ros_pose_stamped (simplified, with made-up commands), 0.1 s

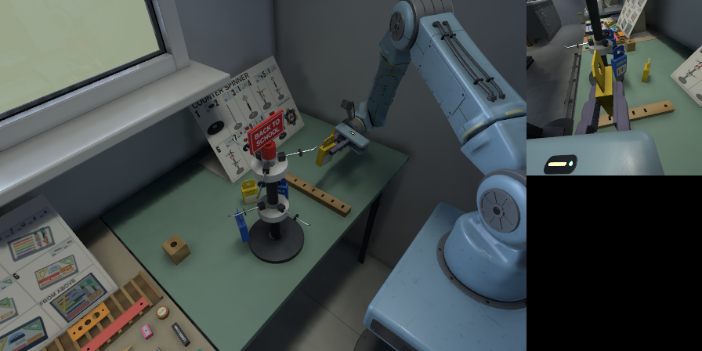R 498 -124 184, 17 98 -11, 98 -16 13, 18. Base. Camera 126 475 738, 54 -49 -69, -73 -68 -8
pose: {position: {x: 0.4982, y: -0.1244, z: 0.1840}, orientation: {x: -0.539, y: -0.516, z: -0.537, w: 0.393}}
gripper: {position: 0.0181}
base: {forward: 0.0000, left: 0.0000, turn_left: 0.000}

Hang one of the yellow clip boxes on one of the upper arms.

pose: {position: {x: 0.4828, y: -0.0938, z: 0.2105}, orientation: {x: -0.463, y: -0.603, z: -0.460, w: 0.459}}
gripper: {position: 0.0003}
base: {forward: 0.0000, left: 0.0001, turn_left: 0.000}
